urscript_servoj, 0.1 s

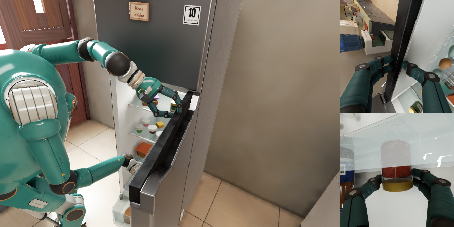R joints 21 4 -10 83 -64 -81 7, 425 -368 596, 33 -85 -42, 93 36 0, 58, tips 0 -38 145, 12 38 146, -12 36 146. L joints 142 -13 -73 50 63 -64 67, 437 -419 1075, 63 -48 -61, -49 37 -79, 18, tips 0 18 145, 12 -18 146, -12 -18 146. Torso joints 413. Camera 104 -850 1367, 52 71 -48, 83 -56 8
servoj([0.3664, 0.0646, -0.1793, 1.4450, -1.1213, -1.4169, 0.1250]) # right
rq_move(138) # right
set_thumb([0.000, -0.038, 0.145]) # right
set_index([0.012, 0.038, 0.146]) # right
set_middle([-0.012, 0.036, 0.146]) # right
servoj([2.4741, -0.2216, -1.2807, 0.8705, 1.0920, -1.1133, 1.1616]) # left
rq_move(218) # left
set_thumb([0.000, 0.018, 0.145]) # left
set_index([0.012, -0.018, 0.146]) # left
set_middle([-0.012, -0.018, 0.146]) # left
set_torso([0.413])

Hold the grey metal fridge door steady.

servoj([0.3745, 0.0625, -0.1731, 1.4039, -1.1121, -1.3962, 0.1511]) # right
rq_move(168) # right
set_thumb([0.000, -0.009, 0.137]) # right
set_index([0.012, 0.015, 0.141]) # right
set_middle([-0.012, 0.013, 0.141]) # right
servoj([2.4734, -0.2203, -1.2815, 0.8735, 1.0914, -1.1137, 1.1640]) # left
rq_move(252) # left
set_thumb([0.000, 0.013, 0.143]) # left
set_index([0.012, -0.014, 0.145]) # left
set_middle([-0.012, -0.015, 0.146]) # left
